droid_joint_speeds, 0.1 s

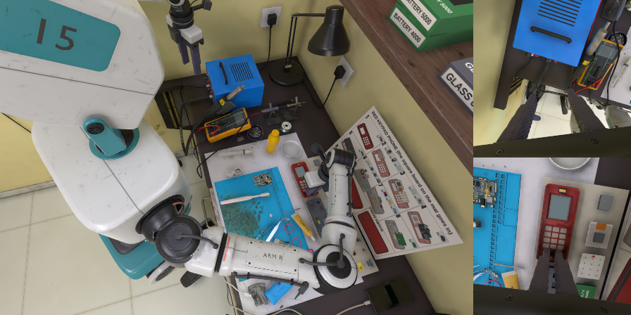R joints 84 54 -95 87 88 -80 -31, 496 -331 27, -3 1 -100, 90 -43 -3, 10. L joints 126 53 -109 106 113 -94 50, 423 259 250, 0 0 -100, 0 -100 0, 60. Torso joints 303. Base. Camera 82 -364 898, 31 33 -89, 75 -66 2

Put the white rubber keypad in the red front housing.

[0.00, 0.00, 0.00, 0.00, 0.00, 0.00, 0.00, 0.92, 0.00, 0.00, 0.00, 0.00, 0.00, 0.00, 0.00, 0.53, 0.000, 0.000, 0.000, 0.00]
